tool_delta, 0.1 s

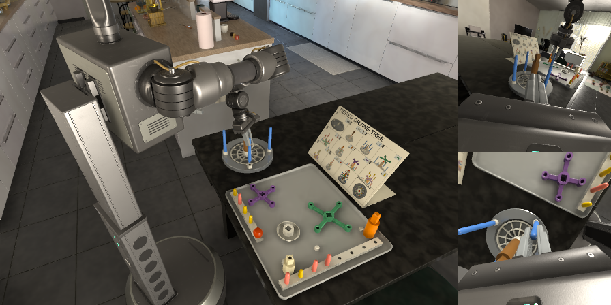R 50 775 1005, 22 97 -14, -51 0 -86, 12. L -187 766 1268, 88 0 -47, -47 0 -88, 0. Base. Camera 1753, -3 64 77, 100 5 0

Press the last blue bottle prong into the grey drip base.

R496497504501500500488 L500500501500500500501 B500500500
